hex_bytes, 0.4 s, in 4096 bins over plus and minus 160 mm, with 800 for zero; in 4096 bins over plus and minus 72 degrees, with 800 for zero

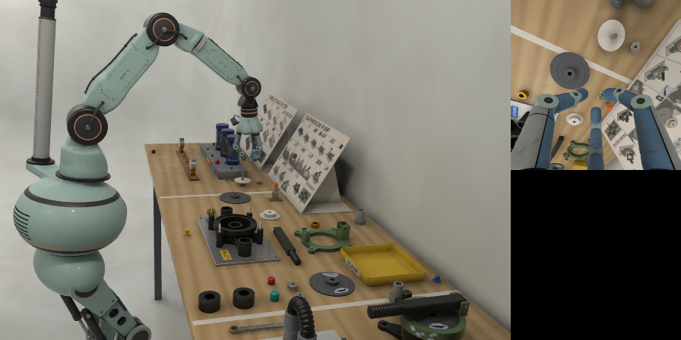R 7 492 1726, 8 100 2, 98 -8 19, 28, tips 0 -22 146, 19 11 147, -19 11 146. Base. Camera 641, 2 30 95, 100 -5 0

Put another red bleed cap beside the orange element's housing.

78B82381A800800800CD9800800800800800800800800800800800800
